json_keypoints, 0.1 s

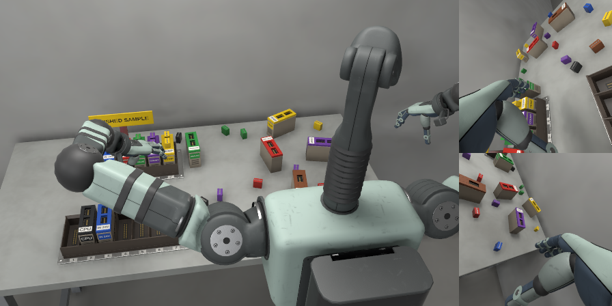R 452 -380 1072, 0 0 -100, 87 49 0, 81, tips 13 -10 103, 18 89 104, 3 90 105, -11 90 102. L 495 382 999, 9 0 -100, -53 85 -5, 81, tips 13 27 93, 18 -106 94, 3 -106 94, -10 -106 92. Base. Camera -503 283 1873, 76 -11 -64, -15 -99 0
{"right": {"points": [452.8, -380.0, 1192.2, 408.5, -404.6, 1072.4, 496.3, -355.5, 1072.1], "thumb": [12.5, -10.4, 103.3], "index": [17.7, 89.0, 104.3], "middle": [3.3, 89.6, 105.3], "ring": [-10.6, 89.9, 102.2]}, "left": {"points": [484.7, 382.8, 1118.1, 468.8, 425.1, 996.1, 521.8, 339.7, 1001.1], "thumb": [12.9, 27.5, 92.6], "index": [17.8, -105.5, 93.6], "middle": [3.4, -106.5, 94.4], "ring": [-10.2, -106.1, 91.7]}, "base": [0.0, 0.0, 0.000]}

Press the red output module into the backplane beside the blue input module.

{"right": {"points": [452.7, -380.0, 1192.1, 408.4, -404.5, 1072.2, 496.2, -355.5, 1071.9]}, "left": {"points": [484.6, 370.5, 1139.7, 457.8, 403.8, 1016.8, 523.5, 327.9, 1023.0], "thumb": [13.0, 27.8, 93.0], "index": [17.9, -105.8, 93.2], "middle": [3.4, -107.0, 94.0], "ring": [-10.3, -106.3, 91.7]}, "base": [0.0, -0.1, 0.000]}
